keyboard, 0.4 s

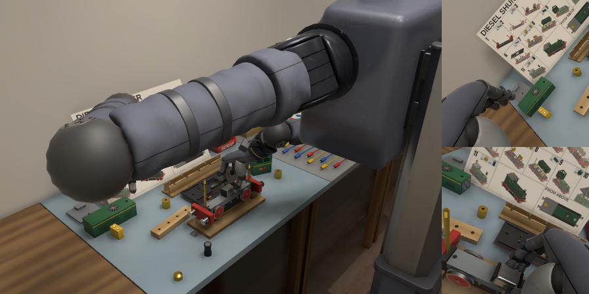R 26 688 1024, -17 97 -17, -72 0 69, 19, tips 14 29 124, 23 63 125, 6 63 125, -10 43 56, -22 42 51. L -214 513 811, 0 100 0, 48 0 -88, 96, tips 15 12 123, 21 -106 124, 4 -106 125, -13 -106 122, -28 -103 103. Base. Camera 774, 0 48 88, 100 0 0

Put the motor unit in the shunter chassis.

R> f3 x14 thumb -1 -13 6 index 0 6 2 middle 0 5 2 L> little -1 -2 -2
